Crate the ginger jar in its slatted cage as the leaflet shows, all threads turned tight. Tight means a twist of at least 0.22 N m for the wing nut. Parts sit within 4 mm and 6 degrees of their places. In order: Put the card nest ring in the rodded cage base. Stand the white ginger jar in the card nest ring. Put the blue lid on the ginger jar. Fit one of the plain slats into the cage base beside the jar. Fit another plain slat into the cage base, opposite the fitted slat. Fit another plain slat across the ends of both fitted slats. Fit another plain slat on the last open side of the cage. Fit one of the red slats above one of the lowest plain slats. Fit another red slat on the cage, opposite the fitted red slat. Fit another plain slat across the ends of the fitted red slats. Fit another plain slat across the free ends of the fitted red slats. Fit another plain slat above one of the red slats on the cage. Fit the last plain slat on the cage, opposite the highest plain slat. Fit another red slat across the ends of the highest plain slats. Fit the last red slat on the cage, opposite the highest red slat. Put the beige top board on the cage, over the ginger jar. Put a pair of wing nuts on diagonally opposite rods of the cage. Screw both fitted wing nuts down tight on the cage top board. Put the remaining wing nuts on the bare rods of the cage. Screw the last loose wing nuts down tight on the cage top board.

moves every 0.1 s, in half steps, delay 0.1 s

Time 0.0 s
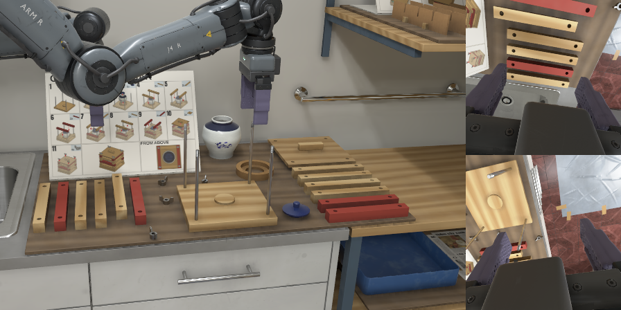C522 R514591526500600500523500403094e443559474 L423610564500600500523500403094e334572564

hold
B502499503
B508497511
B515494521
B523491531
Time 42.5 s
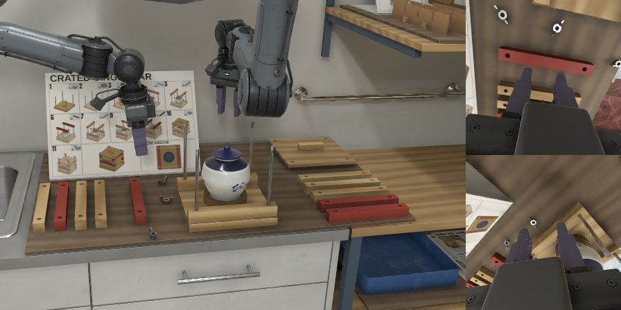C522 R503620613501600505596500471036e518578523 L447633572510599503524500403031e356556555

R572534498506432500500
R572534498504432500500
R572534498504430500500
R572532500504430500500
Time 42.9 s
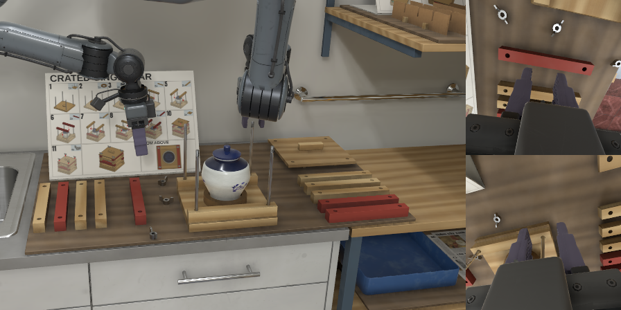C522 R520628612497600508597501524036e518578520 L447633572510599503524500403031e356556555

R572534498504432500500
R572534498504432502500
R572532498504432502500
R570532497504430502500e550492541
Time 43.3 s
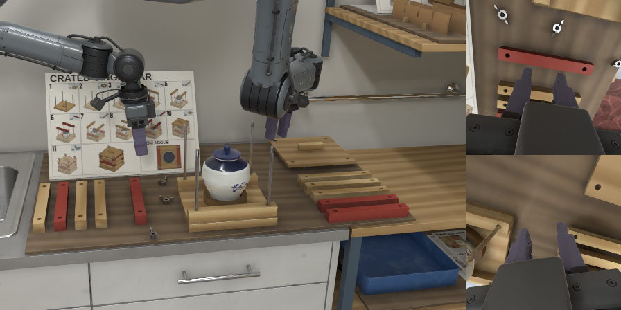C522 R534635612492599508576501565036e520578525 L447633572510599503524500403031e356556555

R572534496502430502500
R574534494500432502500
R572534494500432504500e575482530
R570532495502432504500e577478528
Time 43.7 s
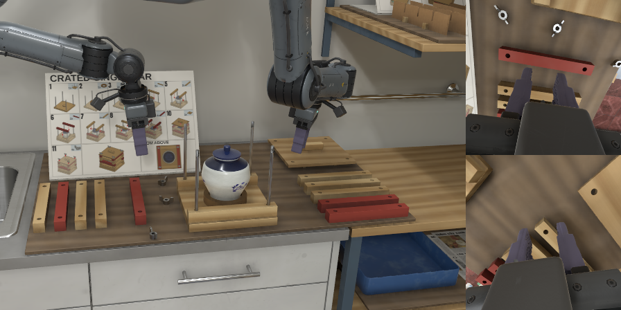C522 R552643610486599503525501597036e534575533 L447633572510599503524500403031e356556555

R564530497502438504500e581472526
R554522497502450502500
R538516496502464502500
R518510497500482500500
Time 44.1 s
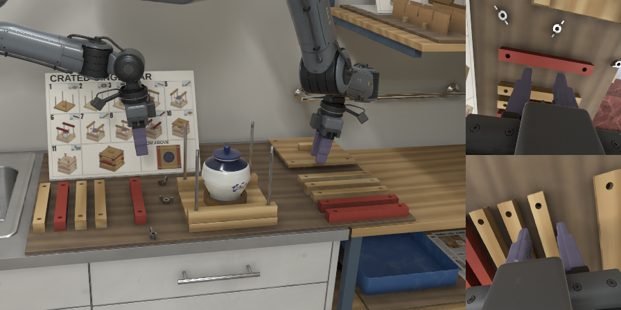C522 R564649610483599497485500599036e551569539 L448633572510599503524500403031e356556555

hold
hold
hold
hold
R500500504
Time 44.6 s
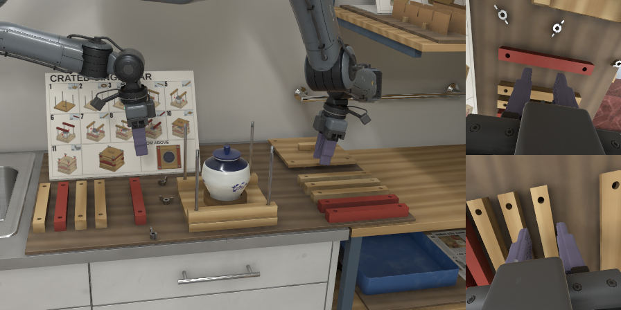C522 R566650609483598496477500597036e554568540 L447633572510599503524500403031e356556555

R500498510502500498500e480508497
R501498512504498498500e460516492
Re452520490
R502500494498500500500e454518490
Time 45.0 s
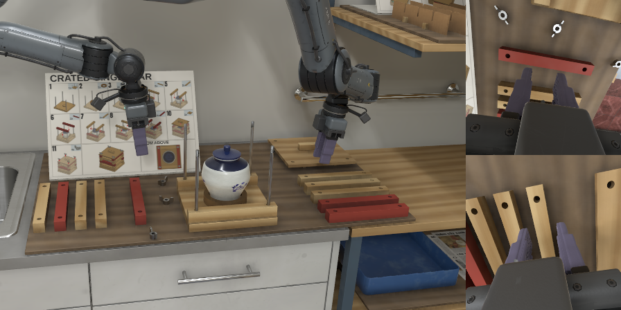C522 R566650611484599497476499597036e549569540 L447633572510599503524500403031e356556555

R501500488496502500500e464514490
R498502490e480508493
R500500496500500500500
hold
